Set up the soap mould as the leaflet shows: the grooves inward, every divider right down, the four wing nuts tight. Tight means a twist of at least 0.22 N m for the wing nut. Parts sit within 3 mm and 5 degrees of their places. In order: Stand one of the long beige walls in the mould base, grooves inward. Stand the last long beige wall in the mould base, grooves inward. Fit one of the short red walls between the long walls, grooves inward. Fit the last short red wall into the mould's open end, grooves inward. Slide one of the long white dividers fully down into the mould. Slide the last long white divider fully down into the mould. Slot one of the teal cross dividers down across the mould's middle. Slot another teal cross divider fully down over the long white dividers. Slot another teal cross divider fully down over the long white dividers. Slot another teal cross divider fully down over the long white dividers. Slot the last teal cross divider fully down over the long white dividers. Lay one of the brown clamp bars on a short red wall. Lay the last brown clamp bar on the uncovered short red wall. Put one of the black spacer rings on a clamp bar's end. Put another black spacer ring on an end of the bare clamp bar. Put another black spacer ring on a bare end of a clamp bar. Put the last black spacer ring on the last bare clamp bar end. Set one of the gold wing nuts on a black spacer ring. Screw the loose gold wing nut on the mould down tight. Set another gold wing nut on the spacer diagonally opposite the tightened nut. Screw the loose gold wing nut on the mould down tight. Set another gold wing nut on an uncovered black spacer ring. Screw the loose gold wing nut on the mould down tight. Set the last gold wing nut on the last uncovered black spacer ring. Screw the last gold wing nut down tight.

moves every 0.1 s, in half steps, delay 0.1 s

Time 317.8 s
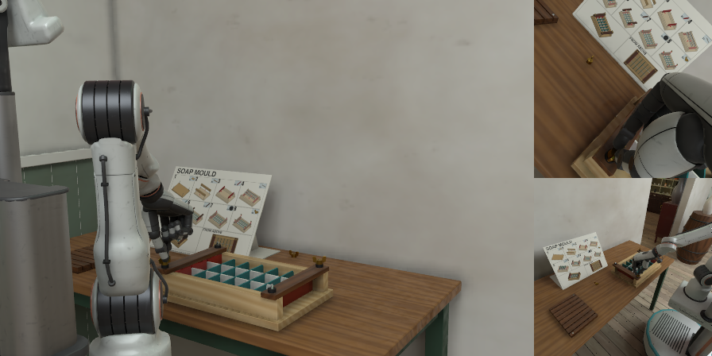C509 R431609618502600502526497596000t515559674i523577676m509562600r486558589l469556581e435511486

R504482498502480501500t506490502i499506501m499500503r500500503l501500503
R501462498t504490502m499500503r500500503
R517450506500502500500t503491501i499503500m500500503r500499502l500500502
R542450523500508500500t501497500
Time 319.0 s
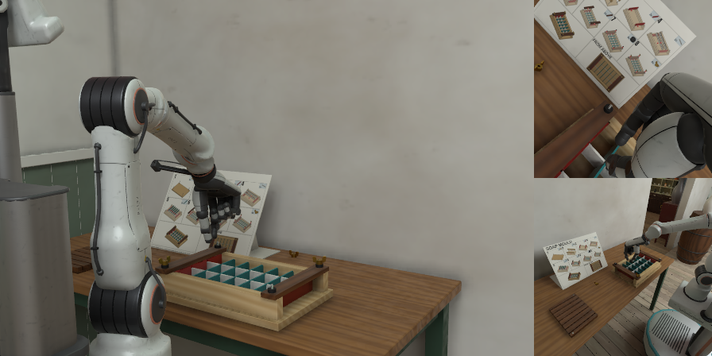C509 R463601636500600502533498594005t522547676i522585678m509562606r486557593l470556585e433509505

R591510547502516497500
R589510546502516497500
R585508545502516497500
R577506540502514497500
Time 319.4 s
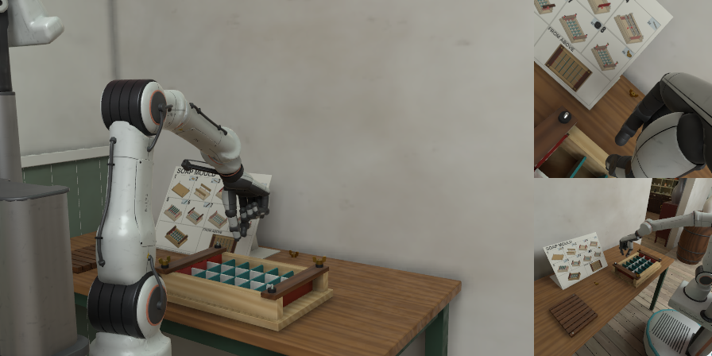C509 R484603649501600502546498589005t522547676i522585678m509562606r486557593l470556585e441511524

R562504533502512497500
R544504524502508497500
R526502512502506497500
R511498502
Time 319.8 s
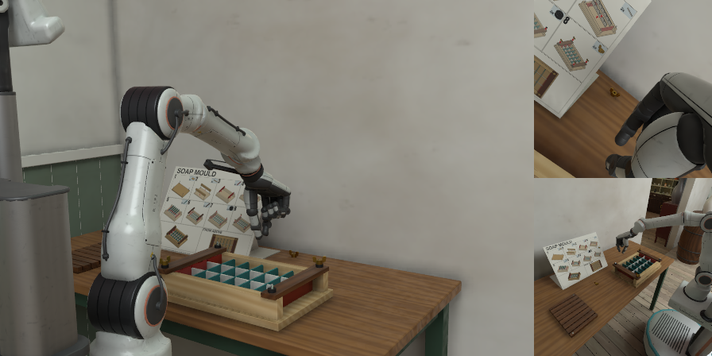C509 R496604656501600501552498585005t522547676i522585678m509562606r486557593l470556585e444514531

R501496498
hold
hold
hold
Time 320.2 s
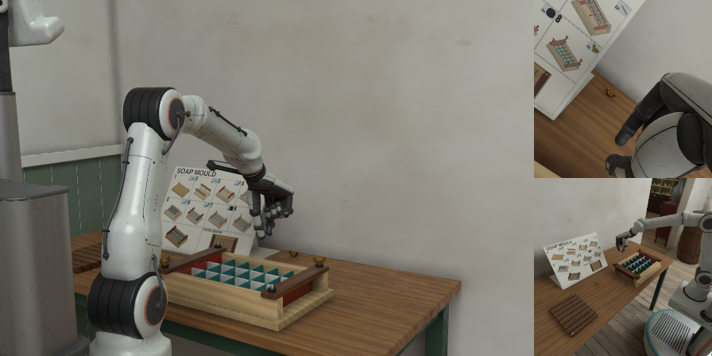C509 R497605656502600502553497585005t522547676i522585678m509562606r486557593l470556585e445514532

B500501500
B500510499
B499524497
B499538495
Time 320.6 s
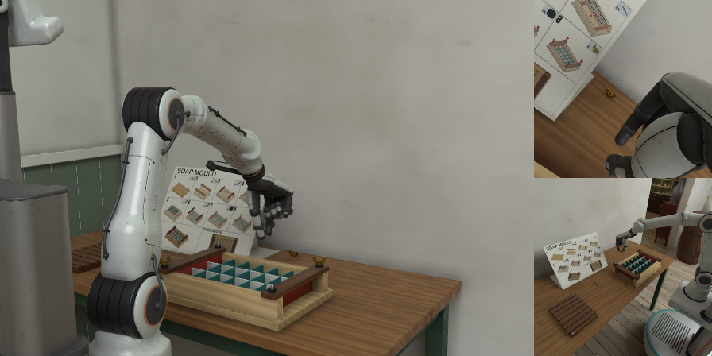C509 R497605657502600502553497585005t522547676i522585678m509562606r486557593l470556585e443514533

B499548494
B499555494
B498556494
B498552494
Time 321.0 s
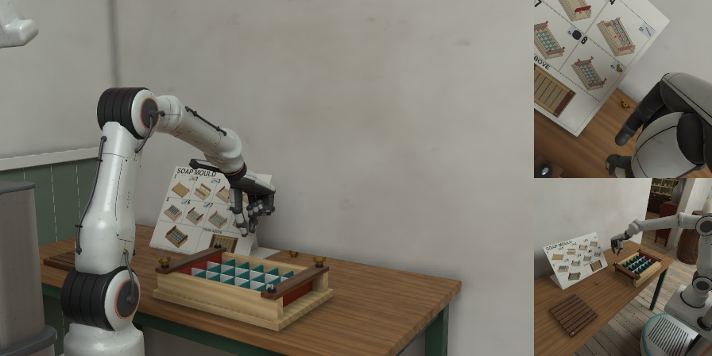C509 R480605668502600502555497584005t522547676i522585678m509562606r486557593l470556585e422514546

B499542495
B500529496
B500514498
hold
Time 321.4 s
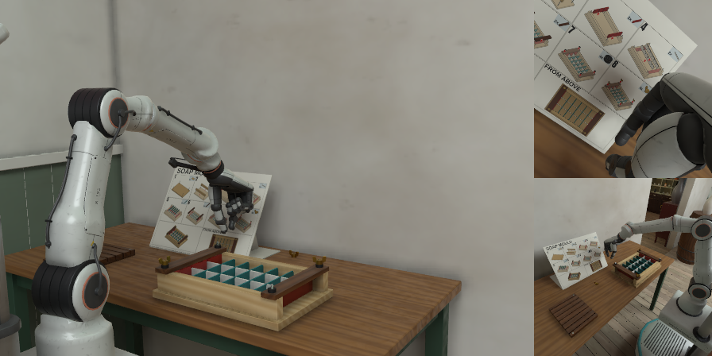C509 R469605676503600502556497583005t522547676i522585678m509562606r486557593l470556585e412514553

hold
hold
hold
hold
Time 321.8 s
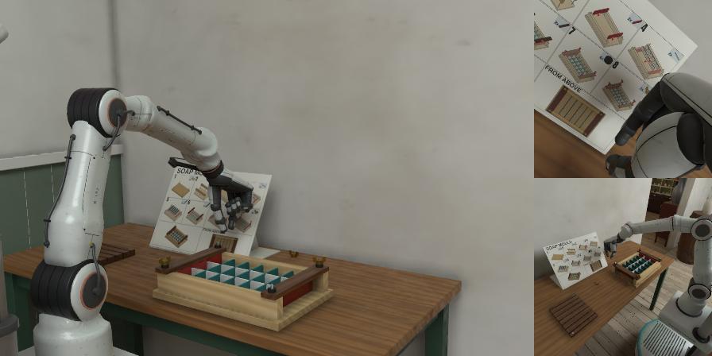C509 R469605676502600502556497583005t522547676i522585678m509562606r486557593l470556585e412514553

hold
R520506499500502500500
R543518499501504498500
R567528500503504499500
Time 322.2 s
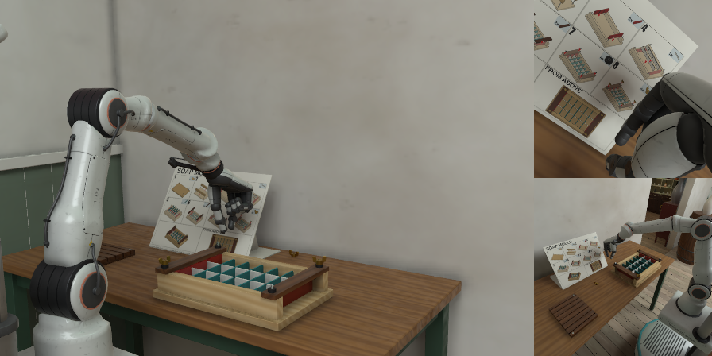C509 R471606676503600502557497582005t522547676i522585678m509562606r486557593l470556585e413515555

R580534502503506499500
R589538503503508499500
R592538505504508498500
R595536516502508497500
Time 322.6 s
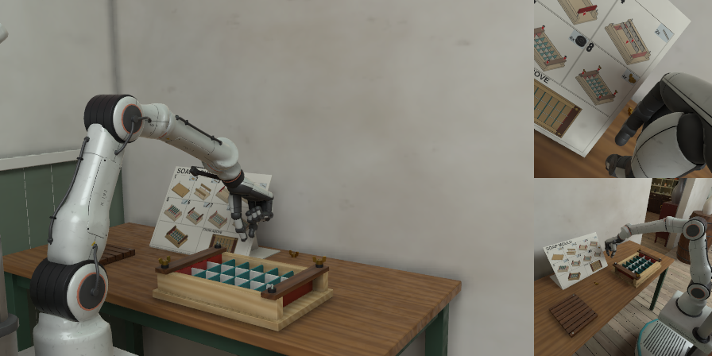C509 R486613677502600503560496580005t522547676i522585678m509562606r486557593l470556585e420518561

R591530528503508495500
R587524546505508496500
R579516558505508496500
R573510568503508495500
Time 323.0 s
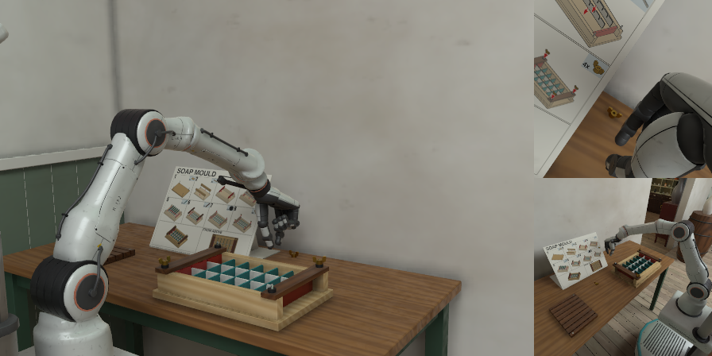C509 R506620684503600504564495576005t522547676i522585678m509562606r486557593l470556585e431527571

R563506572503508495500
R551508561505506496500
R536512547505504496500
R521520526503504495500
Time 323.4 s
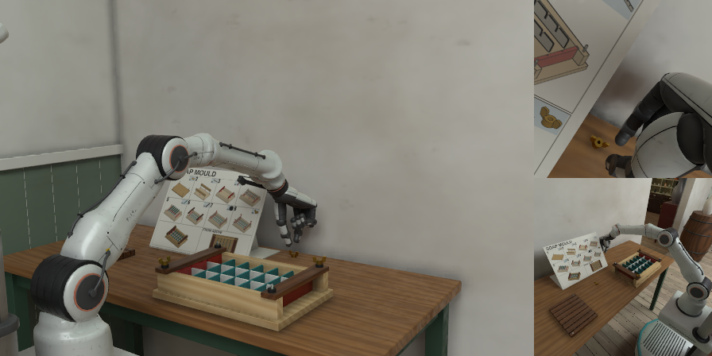C509 R521623700504600505568494573005t522547676i522585678m509562606r486557593l470556585e441546586

R508524510
R502516501
hold
R498498499
